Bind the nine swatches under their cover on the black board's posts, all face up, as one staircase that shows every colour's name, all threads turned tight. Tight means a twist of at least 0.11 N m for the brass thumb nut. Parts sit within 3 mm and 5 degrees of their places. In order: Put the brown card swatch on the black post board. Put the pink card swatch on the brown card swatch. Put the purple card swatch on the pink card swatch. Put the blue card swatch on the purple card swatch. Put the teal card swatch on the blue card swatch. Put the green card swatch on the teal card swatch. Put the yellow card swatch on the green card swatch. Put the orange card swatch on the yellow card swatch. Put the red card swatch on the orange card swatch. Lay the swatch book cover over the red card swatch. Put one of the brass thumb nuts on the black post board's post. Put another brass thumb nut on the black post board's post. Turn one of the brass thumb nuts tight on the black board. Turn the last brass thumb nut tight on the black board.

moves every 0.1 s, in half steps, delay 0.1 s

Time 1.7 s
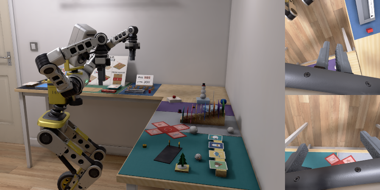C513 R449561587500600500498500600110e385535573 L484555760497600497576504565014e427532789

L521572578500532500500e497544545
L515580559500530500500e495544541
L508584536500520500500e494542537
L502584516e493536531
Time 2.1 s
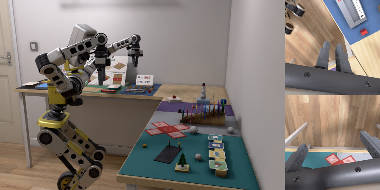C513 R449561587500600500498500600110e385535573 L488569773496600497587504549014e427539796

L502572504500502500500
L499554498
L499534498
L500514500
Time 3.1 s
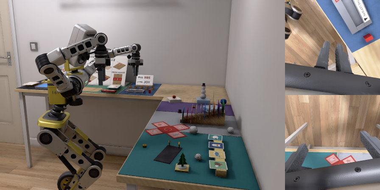C513 R449561587500600500498500600110e385535573 L488584774496600498588505548014e425547802

R500488500e500488500 L500488500e499484498
R500476500e500476500 L500476500e499470498
R500464500e500464500 L500464500e500462500
R500456500e501458502 L500454500e502458499
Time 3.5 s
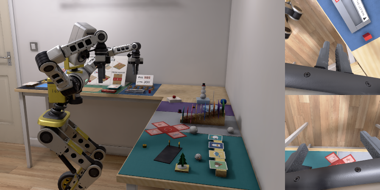C513 R449557587500600500498500600110e385533574 L488580774496600498588505548014e425543802

R500450500e502454504 L500448500e501456497
R500454500e501456502 L500454500e501458497
R500458500e500458500 L500460500e502460499
R500460500e500460500 L500460500e500460500
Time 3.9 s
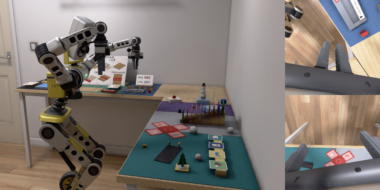C513 R449547587500600500498500600110e385523574 L488570774496600497588505548014e425534801

R500462500e499462498 L500462500e500460500
R500460500e500460500 L500460500e500460500
R500458500e500458500 L500460500e502460499
R500458500e500458500 L500458500e502458499
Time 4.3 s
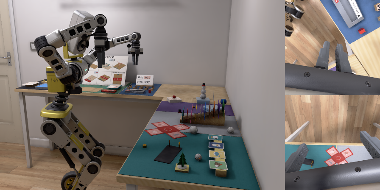C513 R449537587500600500498500600110e385512574 L488560774496600498588505548014e425523801

R500460500e500458500 L500458500e500458500
R500460500e500460500 L500458500e500458500
R500462500e500460500 L500462500e500460500
R500460500e500460500 L500462500e500460500
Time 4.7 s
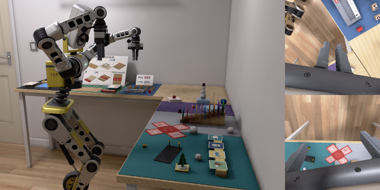C513 R449530587500600500498500600110e385506574 L488552774496600498588505548014e425517801

R500462500e499460498 L500462500e500460500
R500458500e500458500 L500458500e500458500
R500462500e499460498 L500462500e500460500
R500470500e498464496 L500470500e501462502
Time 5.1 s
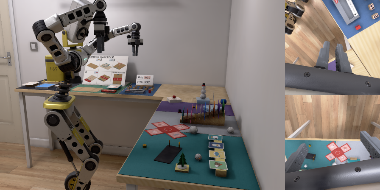C513 R449520587500600500498500600110e385495574 L488543774496600497588505548014e425506801

R500482500e498476494 L500482500e501474502
hold
hold
hold
